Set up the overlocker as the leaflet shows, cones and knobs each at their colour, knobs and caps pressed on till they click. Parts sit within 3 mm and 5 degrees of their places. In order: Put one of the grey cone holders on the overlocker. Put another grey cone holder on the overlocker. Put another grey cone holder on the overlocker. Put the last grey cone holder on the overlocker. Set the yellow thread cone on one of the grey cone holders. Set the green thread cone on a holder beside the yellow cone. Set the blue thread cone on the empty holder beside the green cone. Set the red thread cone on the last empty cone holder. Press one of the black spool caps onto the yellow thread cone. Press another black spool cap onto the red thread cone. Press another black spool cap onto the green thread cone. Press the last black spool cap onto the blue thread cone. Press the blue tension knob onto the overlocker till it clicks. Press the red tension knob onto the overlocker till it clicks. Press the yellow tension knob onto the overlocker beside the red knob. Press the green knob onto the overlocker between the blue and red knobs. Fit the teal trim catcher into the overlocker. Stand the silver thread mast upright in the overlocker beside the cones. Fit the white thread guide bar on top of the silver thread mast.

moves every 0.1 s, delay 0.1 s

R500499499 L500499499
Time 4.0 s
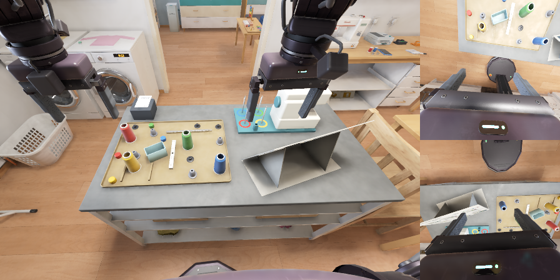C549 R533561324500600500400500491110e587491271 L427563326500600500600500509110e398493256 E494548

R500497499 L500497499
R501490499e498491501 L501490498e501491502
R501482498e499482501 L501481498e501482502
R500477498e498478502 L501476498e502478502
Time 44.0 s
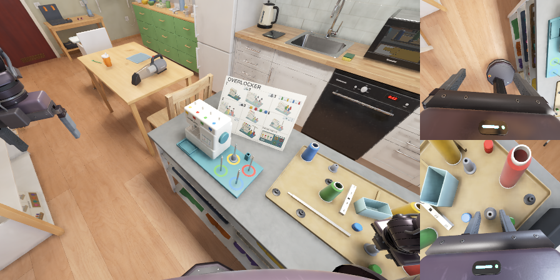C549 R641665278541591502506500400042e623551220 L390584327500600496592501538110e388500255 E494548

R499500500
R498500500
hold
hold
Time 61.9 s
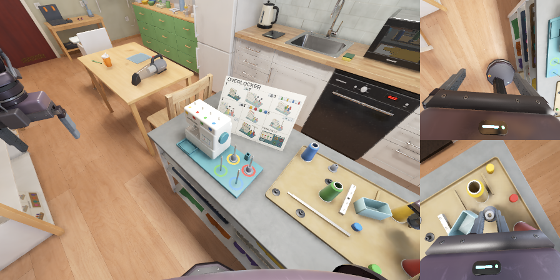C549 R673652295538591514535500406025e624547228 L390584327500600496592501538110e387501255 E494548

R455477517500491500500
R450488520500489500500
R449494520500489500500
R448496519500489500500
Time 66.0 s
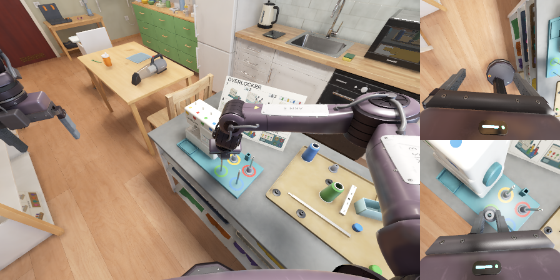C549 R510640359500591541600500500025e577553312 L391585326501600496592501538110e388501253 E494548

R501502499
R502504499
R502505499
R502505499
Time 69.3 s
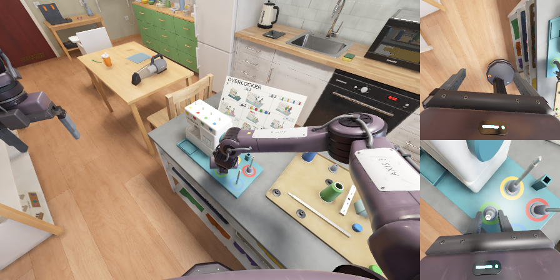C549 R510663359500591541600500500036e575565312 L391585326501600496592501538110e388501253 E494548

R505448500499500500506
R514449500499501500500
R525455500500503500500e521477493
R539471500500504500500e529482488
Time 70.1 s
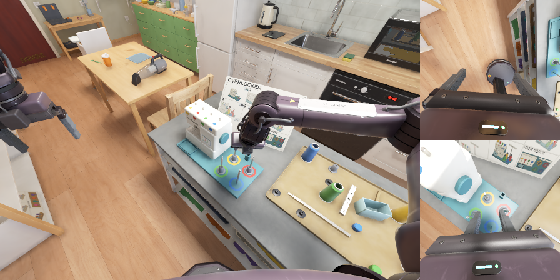C549 R532634360503591541600500492042e596550303 L391585326501600496592501538110e388501254 E494548

R553513501500505500500
R553513501500505500500
R554512501500505500500
R554512500500505500500
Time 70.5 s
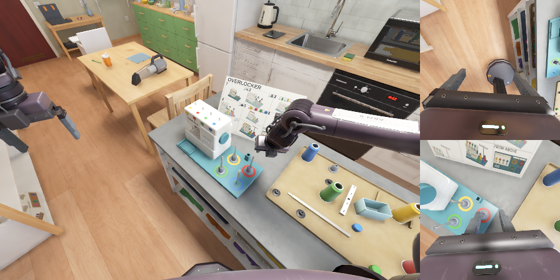C549 R556640360506591540599500485042e609553290 L391585326501600496592501538110e388501254 E494548

R553513500500505500500e514499479
R553513501500505500500
R552511502500505500500
R552512500500505500500
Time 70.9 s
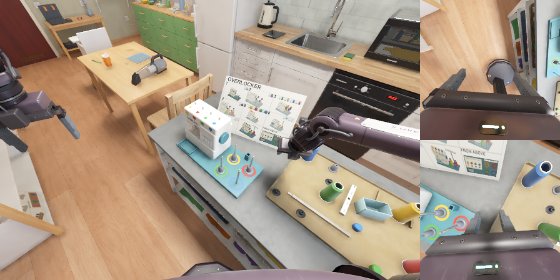C549 R580645361509591539597500477042e616552279 L390584326501600496592501538110e388501254 E494548

R553512500501506499500
R553513500501506499500
R553512501500505500500
R553512501500505500500
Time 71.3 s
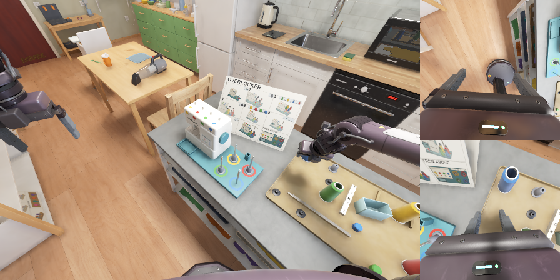C549 R603651362513591539595500469042e620554272 L390584326500600496592501538110e387501254 E494548

R552512501500505500500
R552512500500505500500
R551512500501505500500e496502510
R547512501501505500500e494505513
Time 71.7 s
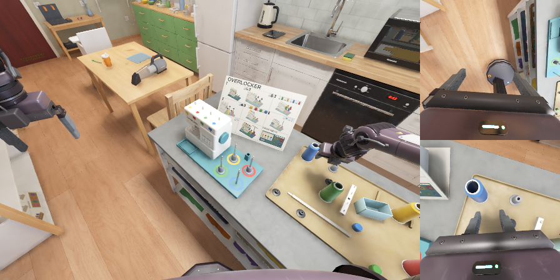C549 R627657362515592537592500462042e620556271 L390584326500600496592501538110e387501254 E494548

R542511501500504500500e492508514
R531512499500503499500
R520510500
R510505499
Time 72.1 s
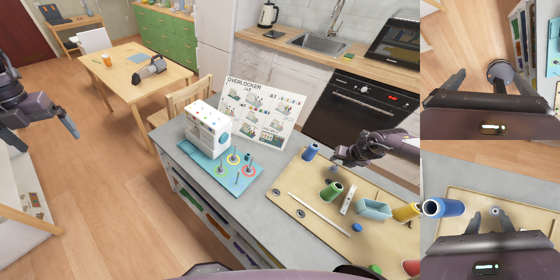C549 R646664363517592536590500456042e617559276 L390585326500600496592501538110e387501254 E494548

R502500499500501500500
hold
hold
hold
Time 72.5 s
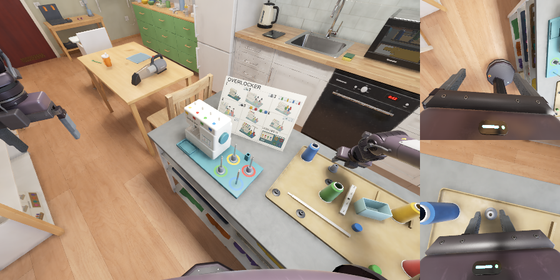C549 R648665363518592536589500455042e616560277 L390585326500600496592501538110e387501254 E494548

hold
R498498498
hold
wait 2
R499506499
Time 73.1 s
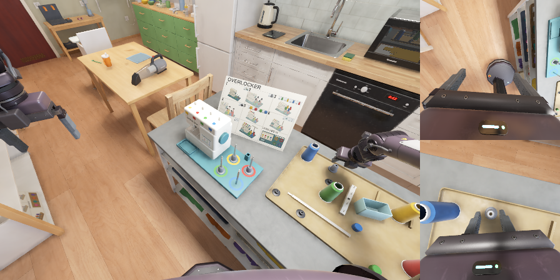C549 R648665363518592536589500455042e617560277 L390585326500600496592501538110e387501254 E494548

R499514498
R499518497
R499519499
R499516499
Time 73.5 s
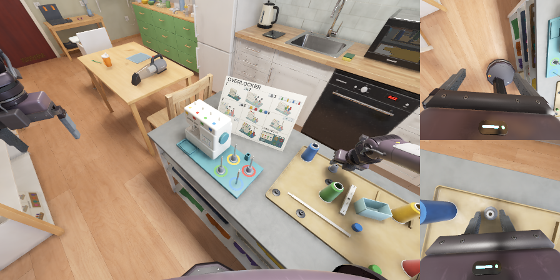C549 R648671362518592536589500455042e615563279 L390585326500600496592501538110e387501254 E494548

R499511498
R499504498
R499500499
hold
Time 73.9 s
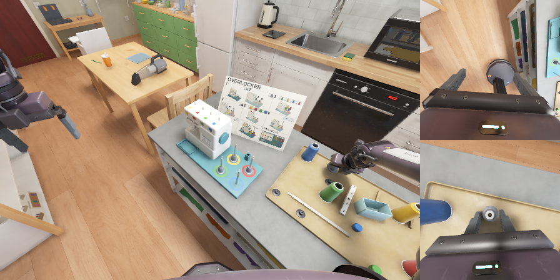C549 R648677362518592536589500455042e613566281 L390585326500600496592501538110e387501254 E494548

R499499499501500500460
R499499498501500500460
R499498498500500500460
R499498499
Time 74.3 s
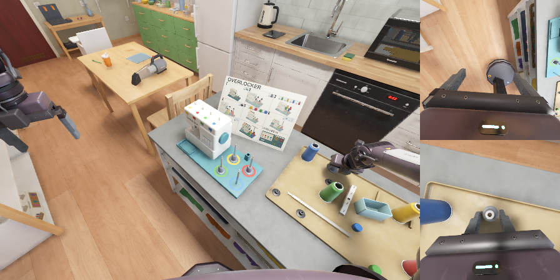C549 R648677362518591537589501455038e613566281 L390585326500600496592501538110e387501254 E494548

R499499499500500500469
R499499499
hold
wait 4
R499488499
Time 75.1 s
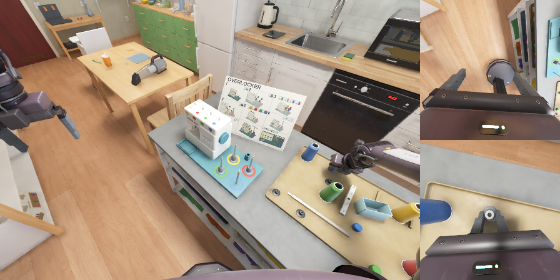C549 R648676363518591536589500455025e613566281 L390585326500600496592501538110e387501254 E494548

R497475498500499500500
R490462497500498499500
R481455496500497500500
R470459494500495500500
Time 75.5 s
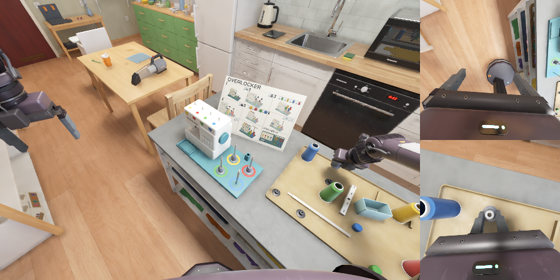C549 R645664362518591537590500457025e617560276 L390585326500600496592501538110e387501253 E494548

R459467492500493500500
R452477491500492500500
R448485491499491500500
R446490491499491500500
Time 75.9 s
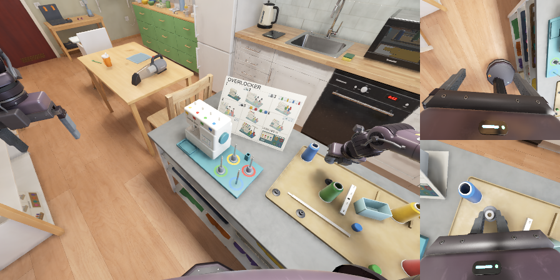C549 R627652359514591539594500467025e622554266 L390585326500600496592501538110e387501254 E494548

R446491491500491500500
R446491490500491501500
R447491490500491501500
R447491490500491500500e497497511
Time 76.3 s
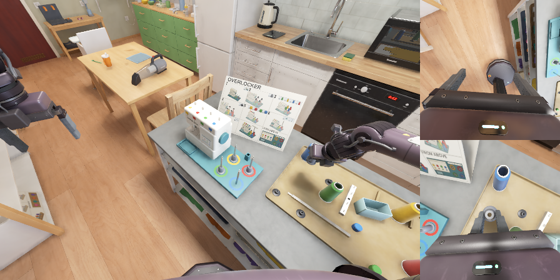C549 R603648355508591540598500480025e623554263 L390585326500600496592501538110e387501254 E494548

R446491490500491500500
R447490490500491500500
R447492489500491500500
R447491490500491500500
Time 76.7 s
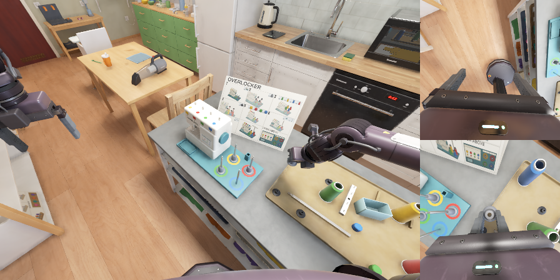C549 R580644351503591541600500494025e622553267 L390584326500600496592501538110e388501254 E494548

R447491490500491500500
R447491490500491500500e485496529
R447491490500491500500
R447491490500491500500
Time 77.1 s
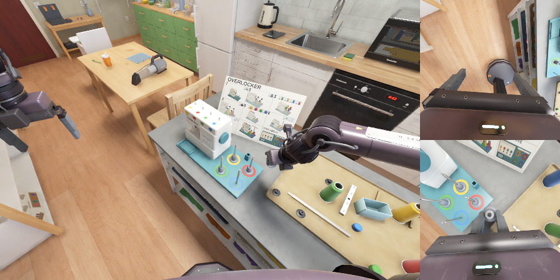C549 R556640348497591541600499508025e617552277 L390585326500600496592501538110e388501254 E494548

R448493490499491500500
R451495490499492501500
R456498491500493501500
R468503493500494500500e478499522
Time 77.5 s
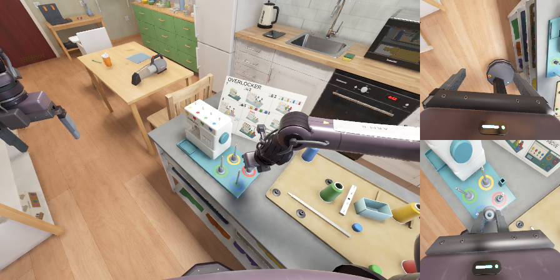C549 R534638344492591539598500521025e608552291 L391585326500600496592501538110e388501254 E494548

R480507495500496500500e485501515
R491505497
hold
hold
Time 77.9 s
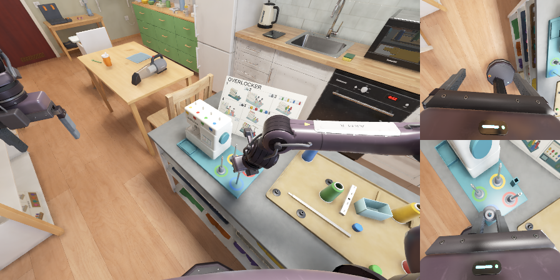C549 R526640342490591539597500525025e602552297 L391585326501600496592501538110e388501254 E494548

hold
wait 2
R501500500
hold
hold
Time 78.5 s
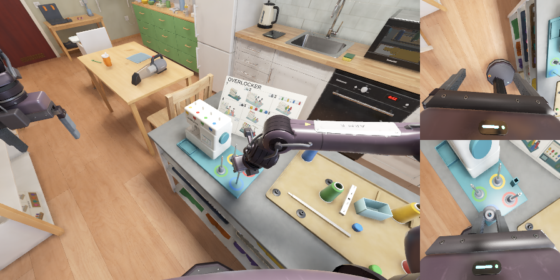C549 R526640342490591539597500525025e602552297 L391585326501600496592501538110e388501254 E494548

hold
R502500498
R502502498
R502503498
R502504498
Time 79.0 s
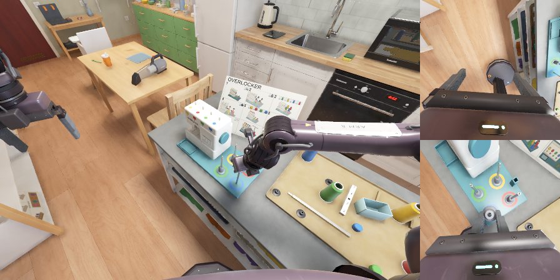C549 R526641342490591539597500526025e602553297 L391585326501600496592501538110e388501254 E494548

R501504498
R500504499
R500504499
R501504499
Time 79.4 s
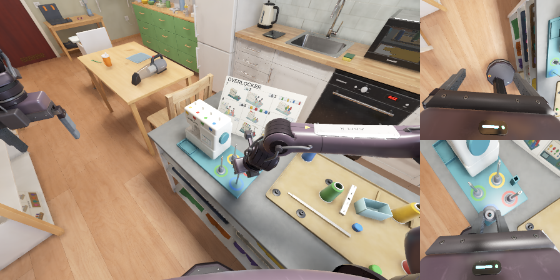C549 R527643342490591539597500525025e602554297 L391585326500600496592501538110e388501254 E494548

R501504499
R501504499
R501503499
R501504499
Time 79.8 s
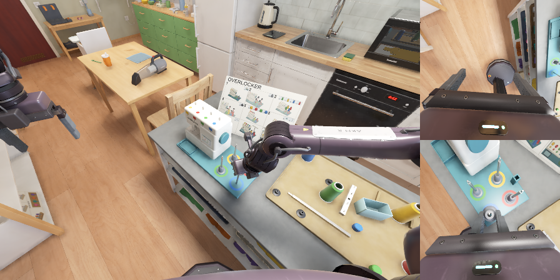C549 R527645342490591539597500526025e602555297 L391585326501600496592501538110e388501254 E494548

hold
R501500499
hold
hold
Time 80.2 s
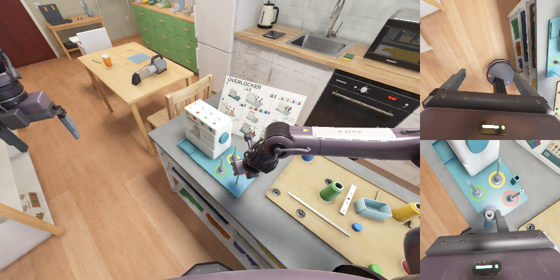C549 R527645342490591540597500525025e602555297 L391585326501600496592501538110e388501254 E494548

hold
hold
hold
hold
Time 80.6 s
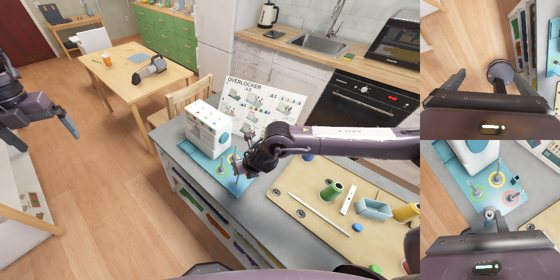C549 R527645342490591539597500525025e602555297 L391585326500600496592501538110e388501254 E494548

R500501498
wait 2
R501501498
R502501498
R502501499
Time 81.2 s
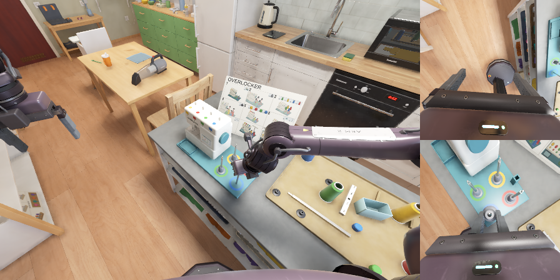C549 R527645342490591540597500525025e602555297 L391585326501600496592501538110e388501254 E494548

R502501500
R501501500
R500501501
hold
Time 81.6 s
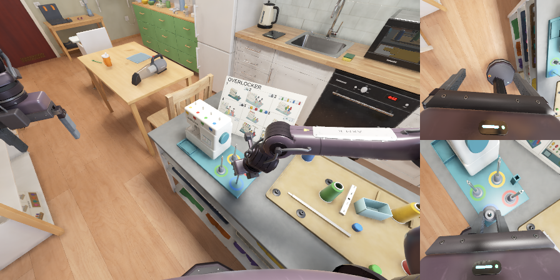C549 R527645342490591539597500526025e602555297 L391585326501600496592501538110e388501254 E494548

R499501499
hold
R500501498
R501500498
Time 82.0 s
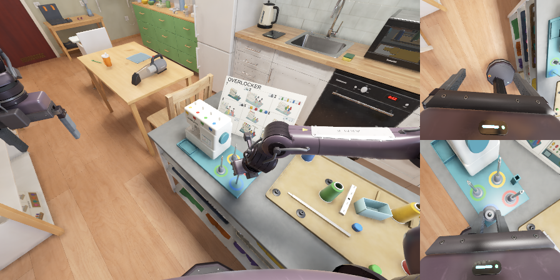C549 R527645342490591539597500525025e602555297 L391585326501600496592501538110e388501254 E494548

R501500498
R502501498
hold
hold
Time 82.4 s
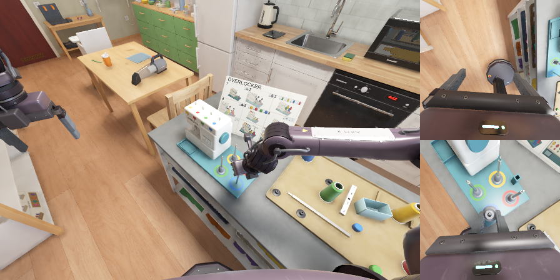C549 R527646342490591539597500526025e602555297 L391585326500600496592501538110e388501254 E494548

R501510498
R501521498
R501529499
R501533499
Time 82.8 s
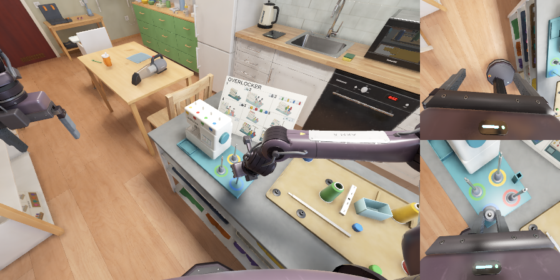C549 R527650342490591539597500525025e602557297 L391585326501600496592501538110e388501254 E494548

R501534498
R501533499
R501528499
R501521499e491507505
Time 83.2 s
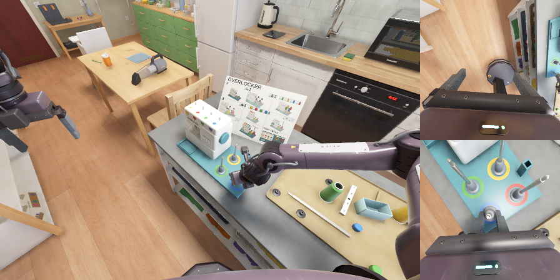C549 R527665342490592539597500526025e599564298 L391585326501600496592501538110e388501254 E494548

R501514499e494504504
R501509499500500500511
hold
hold
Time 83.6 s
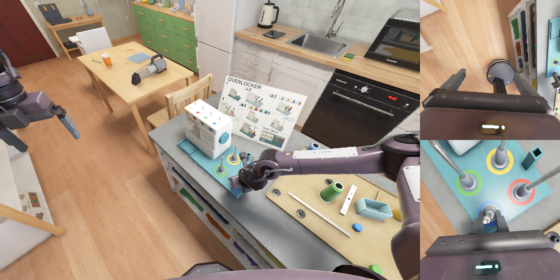C549 R527672342490591539597500526025e597567299 L391585326501600496592501538110e388501254 E494548

R501500499
hold
hold
R500489499
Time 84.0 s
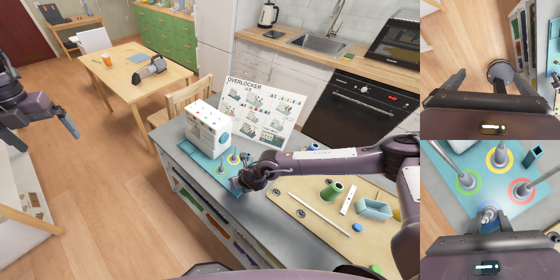C549 R527673342490591539597500526036e597567299 L391584326501600496592501538110e388501254 E494548

R500477499
R500467499
R501459499
R505454498499501499500
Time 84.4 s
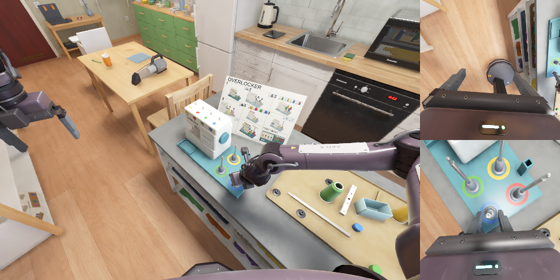C549 R527662342490591539597500526036e599563298 L391584326501600496592501538110e388501254 E494548

R510454495498504499526
R523462488496508499500e512481489
R537474482493512499500e519484482
R546487479491514499500e521490476
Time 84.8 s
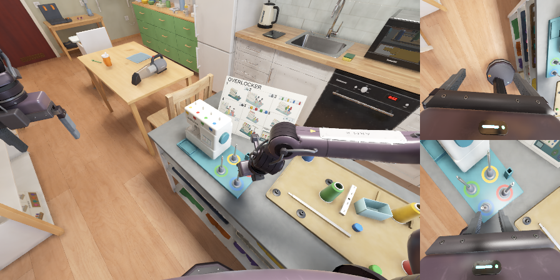C549 R534644338494593536599500517045e605555294 L391585326501600496592501538110e388501254 E494548

R549498477491515499500
R549502476491516500500
R548503476490516500500
R548502477490516500500
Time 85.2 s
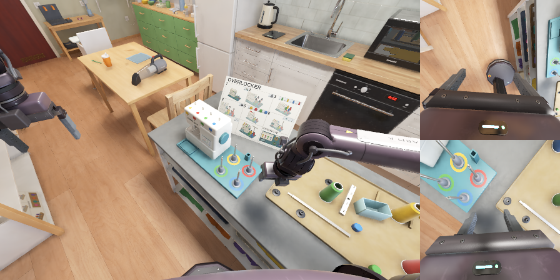C549 R555643328501597523600501493062e615552281 L390585326501600496592501538110e387501254 E494548

R548502478491516501500
R549502479493516501500
R549502480494516501500
R549502481494516502500
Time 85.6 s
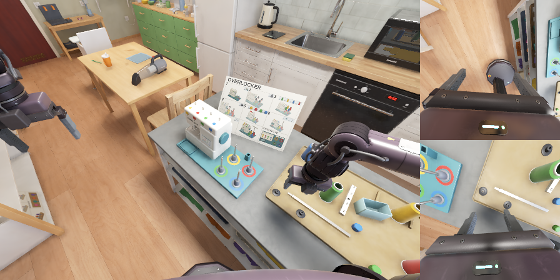C549 R577644319503599510595500469062e623552264 L390585326501600496592501538110e387501254 E494548

R549502482495516502500
R549502485496516502500
R549502487497516501500e501502473
R549501488498516501500e500503476
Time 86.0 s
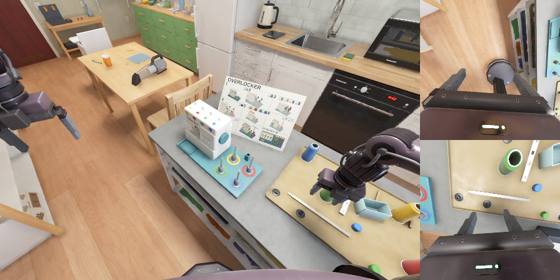C549 R598645312501600502584500446062e626552248 L390585326500600496592501538110e387501254 E494548

R550501489499516500500e500502480
R551501491500516499500e499502485
R551502493501516499500e500500489
R551501495502516498500e500498494
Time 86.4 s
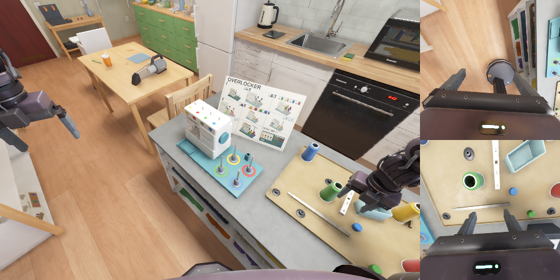C549 R621645308501600501569500427062e626553238 L390584327500600496592501538110e387501254 E494548

R552501496502516497500e499501497
R552501498503516496500
R552501500503516494500
R552501500503516493500
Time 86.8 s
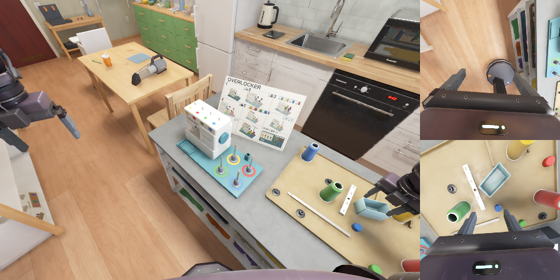C549 R644647307506600504548500412062e626553236 L390585327500600496592501538110e387501254 E494548

R552500501503516493500
R552500501502516493500
R552501501502515493500
R549502501502514493500
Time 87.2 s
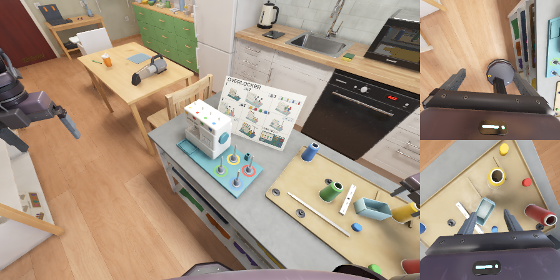C549 R668647307517598504525500403062e626552241 L390585327500600496592501538110e387501254 E494548

R544503500501514494500
R533504500501510495500
R521505500501506496500
R510504500
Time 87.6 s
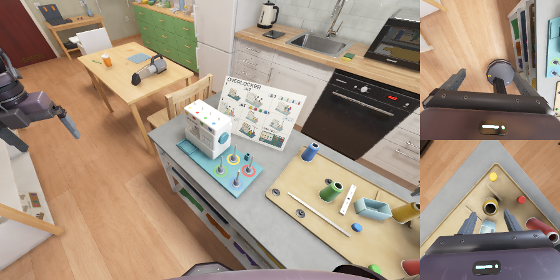C549 R686649307525597502508500400062e625553251 L390585327500600496592501538110e387501254 E494548

R502500500500501499500
hold
hold
hold
hold
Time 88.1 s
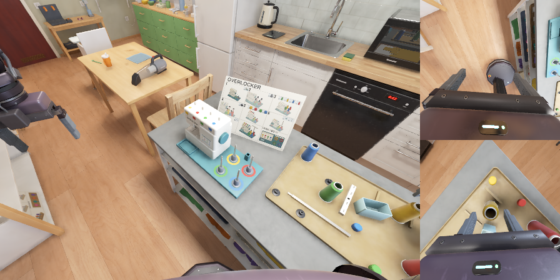C549 R687650307526597502506500400062e625553254 L390585326500600496592501538110e387501254 E494548

R498499498
R497499498
hold
R498499499
hold
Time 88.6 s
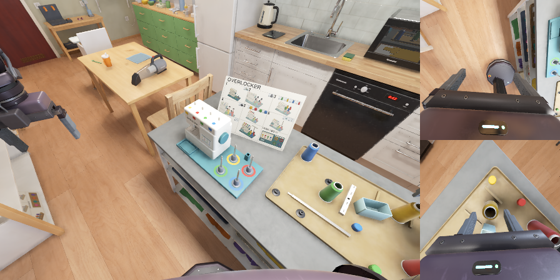C549 R687650307526597502506500400062e625553254 L390585326500600496592501538110e387501254 E494548

hold
R500507498
R500515498
R500520499
R499522499
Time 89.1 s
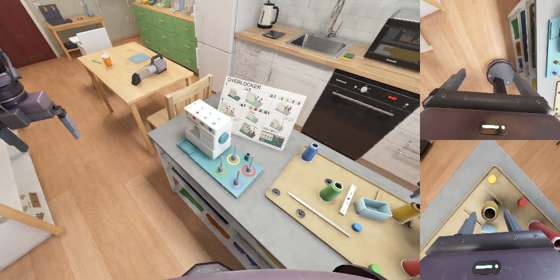C549 R687654307526597501506500400062e625554256 L390585327500600496592501538110e387501254 E494548

R499518498
R498512499
R499505498
hold
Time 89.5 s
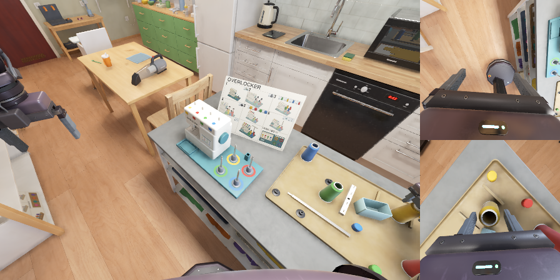C549 R687662307526597501506500400062e623556260 L390585326500600496592501538110e387501254 E494548

hold
R499499500500500500460
R499499500500500500460
R499499499500500500460
